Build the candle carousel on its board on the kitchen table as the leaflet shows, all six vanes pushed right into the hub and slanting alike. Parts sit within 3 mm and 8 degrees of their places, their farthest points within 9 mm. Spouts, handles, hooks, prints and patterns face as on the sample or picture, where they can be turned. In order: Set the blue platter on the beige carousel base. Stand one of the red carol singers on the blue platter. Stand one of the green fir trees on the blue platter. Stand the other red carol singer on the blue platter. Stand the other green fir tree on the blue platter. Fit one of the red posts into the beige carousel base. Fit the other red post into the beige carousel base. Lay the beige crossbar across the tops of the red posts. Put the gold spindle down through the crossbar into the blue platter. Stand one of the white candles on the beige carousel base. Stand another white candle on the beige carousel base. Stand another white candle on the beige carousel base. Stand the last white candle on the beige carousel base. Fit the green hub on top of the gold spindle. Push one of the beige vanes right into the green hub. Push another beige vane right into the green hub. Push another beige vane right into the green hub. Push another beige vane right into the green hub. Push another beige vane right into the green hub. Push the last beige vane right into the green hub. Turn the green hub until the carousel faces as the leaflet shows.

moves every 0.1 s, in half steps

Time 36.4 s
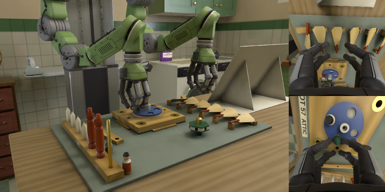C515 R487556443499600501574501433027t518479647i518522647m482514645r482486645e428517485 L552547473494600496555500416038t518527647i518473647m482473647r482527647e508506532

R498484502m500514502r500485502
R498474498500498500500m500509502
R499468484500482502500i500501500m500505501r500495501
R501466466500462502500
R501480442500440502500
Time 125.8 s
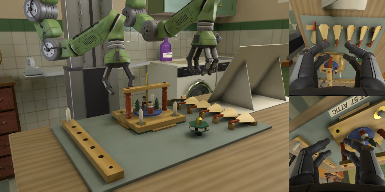C515 R472546452504595470599499511033t519476646i518525646m482524646r482476646e402510501 L552531473494600496555500416038t518527647i518473647m482473647r482527647e508492531

R407506454490552501500
R407506454490552503500
R407508454492552505500
R407508454492552505500
R407506454490554505500
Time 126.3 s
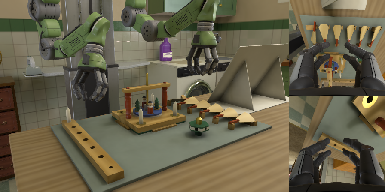C515 R446548439487593466593499464033t519476646i518525646m482524646r482476646e397510508 L552531473494600496555500416038t518527647i518473647m482473647r482527647e508492531

R412510456490552505500
R430528464494540505500
R452544476496526504500
R475544490496514504500
R492532499
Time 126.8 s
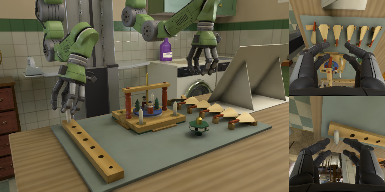C515 R430555431473591468577500436033t519476646i518525646m482524646r482476646e399512510 L552531473494600496555500416038t518527647i518473647m482473647r482527647e508492531

R498516502500500500500
hold
hold
R498498502
R498496502498500500500
